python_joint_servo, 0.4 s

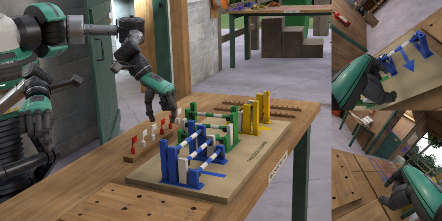R joints 36 11 -34 109 -31 -99 55, 570 -157 972, 35 -24 -91, 74 -52 42, 12, tips 15 28 124, 15 66 125, 6 43 74, -10 40 66, -21 39 60. L joints 90 51 -89 102 47 -73 76, 590 217 940, 4 0 -100, -95 -31 -4, 33, tips 15 -11 124, 15 -76 125, 6 -44 74, -10 -40 66, -22 -39 59. Torso joints 257. Base. Camera 1454 -657 1345, -67 68 -30, 73 68 -6
right.servo_j([0.632, 0.192, -0.599, 1.898, -0.543, -1.722, 0.959])
right.gripper.move(0.012)
right.move_thumb(0.015, 0.028, 0.124)
right.move_index(0.015, 0.066, 0.125)
right.move_middle(0.006, 0.043, 0.074)
right.move_ring(-0.010, 0.040, 0.066)
right.move_little(-0.021, 0.039, 0.060)
left.servo_j([1.568, 0.897, -1.560, 1.774, 0.824, -1.278, 1.322])
left.gripper.move(0.033)
left.move_thumb(0.015, -0.011, 0.124)
left.move_index(0.015, -0.076, 0.125)
left.move_middle(0.006, -0.044, 0.074)
left.move_ring(-0.010, -0.040, 0.066)
left.move_little(-0.022, -0.039, 0.059)
torso.move(0.257)
base.move(0.000, 0.000, 0.000)

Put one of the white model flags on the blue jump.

right.servo_j([0.632, 0.192, -0.599, 1.894, -0.543, -1.719, 0.961])
right.move_ring(-0.010, 0.040, 0.065)
left.servo_j([1.524, 1.154, -1.609, 2.165, 0.710, -1.344, 1.503])
left.gripper.move(0.013)
left.move_thumb(0.015, -0.027, 0.124)
left.move_index(0.015, -0.063, 0.125)
left.move_middle(0.006, -0.043, 0.074)
left.move_little(-0.021, -0.039, 0.059)
torso.move(0.258)
